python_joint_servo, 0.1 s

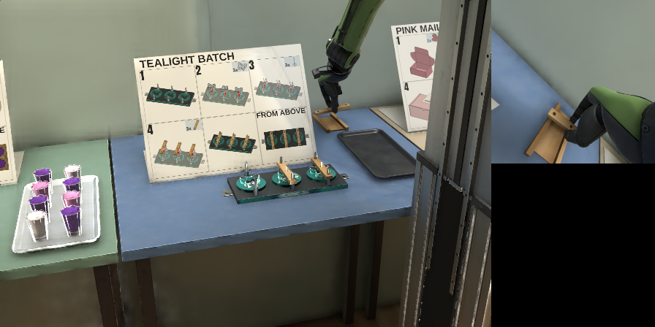R joints -50 46 46 -17 116, -113 -679 54, -20 -3 -98, 2 -100 2, 5, tips 15 33 124, 15 61 125, 7 44 71, -10 40 63. Torso joints 915. Base. Camera 512 788 648, -22 -87 -44, -97 25 -3
arm.servo_j([-0.879, 0.802, 0.810, -0.289, 2.022])
arm.gripper.move(0.005)
arm.move_thumb(0.015, 0.033, 0.124)
arm.move_index(0.015, 0.061, 0.125)
arm.move_middle(0.007, 0.044, 0.071)
arm.move_ring(-0.010, 0.040, 0.063)
torso.move(0.915)
base.move(0.000, 0.000, 0.000)

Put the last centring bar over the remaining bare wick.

arm.servo_j([-1.022, 0.828, 1.084, -0.540, 2.007])
arm.gripper.move(0.002)
arm.move_thumb(0.015, 0.035, 0.124)
arm.move_index(0.015, 0.060, 0.125)
